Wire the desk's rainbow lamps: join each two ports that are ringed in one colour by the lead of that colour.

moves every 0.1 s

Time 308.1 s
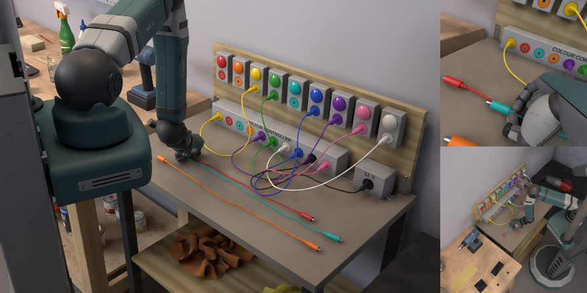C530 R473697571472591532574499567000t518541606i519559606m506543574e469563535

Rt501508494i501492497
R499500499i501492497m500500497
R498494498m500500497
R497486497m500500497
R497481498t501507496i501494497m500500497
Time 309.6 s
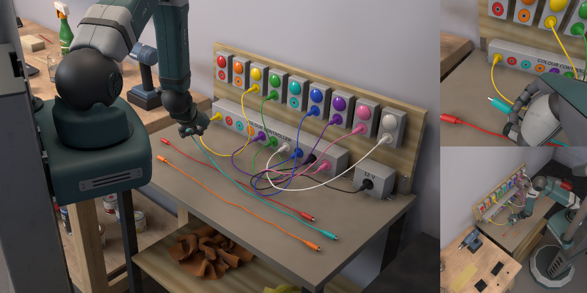C530 R478677575464588532583514553000t518542605i519558606m506545563e468544527

R533450514493523516500t501508496i501493497m500501499
R539455507492525516500t501508495
R545463498492526515500i501492496
R548469492492527514500t501509495
R550476488492527514500
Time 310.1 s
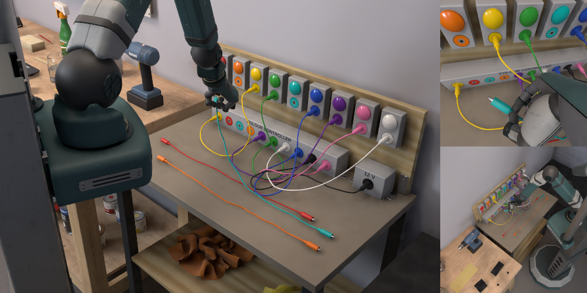C530 R498656577458581540590543508000t518542606i518558607m506546563e472527513

R551481488492527513500
R551488487492528513500
R550494487492528512500
R550500487492528512500
R550504488492528511500
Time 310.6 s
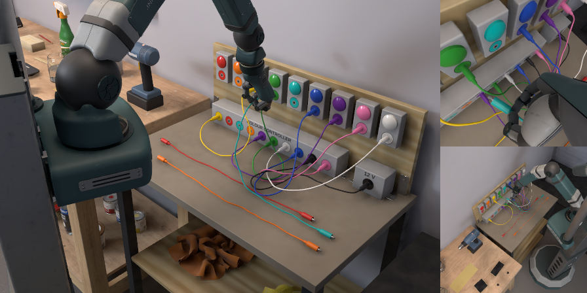C530 R523652571462579549570559460000t518542606i518558607m506546563e482529508

R548508491493527510500
R545510495494523509500
R537510505496515505500
R527509513498506502500
R514505512
